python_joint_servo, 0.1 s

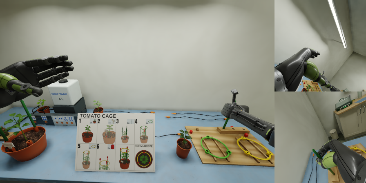R joints 70 74 -80 58 18 -56 163, 502 -815 1048, 74 -51 -43, -57 -82 -1, 8, tips 15 36 124, 21 59 126, 4 59 125, -10 40 67, -21 39 60. L joints 53 16 2 116 92 -66 66, 400 74 1380, -33 -94 7, -90 29 -34, 96, tips 15 12 123, 21 -106 124, 4 -106 125, -13 -107 122, -28 -104 102. Torso joints 447. Base. Head -18 25. Camera 111 -31 1449, 86 -28 -43, -31 -95 0
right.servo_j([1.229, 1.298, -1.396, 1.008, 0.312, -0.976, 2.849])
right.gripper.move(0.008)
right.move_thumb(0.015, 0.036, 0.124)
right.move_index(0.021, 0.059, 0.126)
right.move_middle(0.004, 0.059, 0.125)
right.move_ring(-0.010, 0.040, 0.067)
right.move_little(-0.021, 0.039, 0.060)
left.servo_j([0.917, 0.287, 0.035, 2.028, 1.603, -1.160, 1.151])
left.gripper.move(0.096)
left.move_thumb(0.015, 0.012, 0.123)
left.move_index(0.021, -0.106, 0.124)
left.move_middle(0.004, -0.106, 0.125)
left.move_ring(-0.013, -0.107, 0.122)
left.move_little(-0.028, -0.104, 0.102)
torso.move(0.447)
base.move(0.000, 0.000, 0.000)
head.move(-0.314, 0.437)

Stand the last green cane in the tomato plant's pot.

right.servo_j([1.265, 1.311, -1.371, 1.030, 0.324, -1.003, 2.790])
right.gripper.move(0.000)
right.move_thumb(0.015, 0.041, 0.123)
right.move_middle(0.004, 0.056, 0.124)
